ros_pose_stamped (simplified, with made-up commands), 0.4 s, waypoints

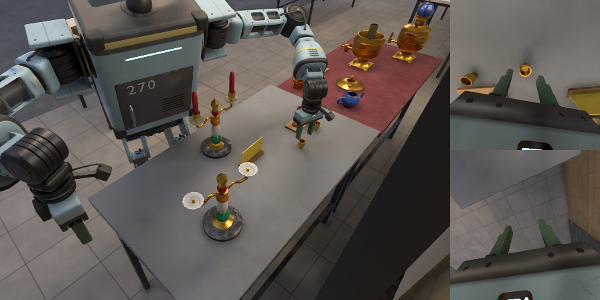R 497 -323 1042, 1 -1 -100, 99 14 1, 54. L 330 502 837, 0 1 -100, -3 -100 -1, 50. Base. Camera 932 -219 1565, -64 37 -68, 50 87 0
right_pose: {position: {x: 0.4967, y: -0.3226, z: 1.0420}, orientation: {x: 0.655, y: 0.756, z: -0.001, w: 0.006}}
right_gripper: {position: 0.0543}
left_pose: {position: {x: 0.3300, y: 0.5021, z: 0.8371}, orientation: {x: -1.000, y: 0.013, z: 0.001, w: 0.005}}
left_gripper: {position: 0.0496}
base: {forward: 0.0000, left: 0.0000, turn_left: 0.000}

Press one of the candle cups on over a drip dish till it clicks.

right_pose: {position: {x: 0.4968, y: -0.3226, z: 1.0420}, orientation: {x: 0.655, y: 0.756, z: -0.001, w: 0.006}}
left_pose: {position: {x: 0.3290, y: 0.5020, z: 0.7884}, orientation: {x: -1.000, y: 0.013, z: 0.001, w: 0.005}}
base: {forward: 0.0001, left: 0.0000, turn_left: 0.000}
